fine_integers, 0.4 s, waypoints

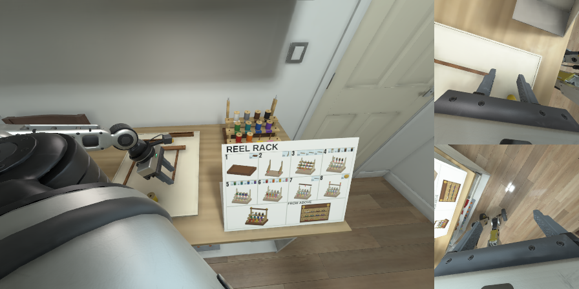R 387 -314 264, 0 0 -100, 0 -100 0, 110. L 231 383 108, 29 -27 -92, -67 -74 0, 46. Base. Head 40 43. Camera 103 53 549, 56 47 -68, 64 -77 0
38664,-31439,26393,-31412,23,3,11000,23105,38342,10794,27444,-10536,5621,4626,0,0,0,6979,7512

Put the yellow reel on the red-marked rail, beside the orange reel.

38663,-31438,26390,-31416,23,0,11000,14636,40396,9183,24773,-14458,5571,4626,0,-2,-3,6983,7511
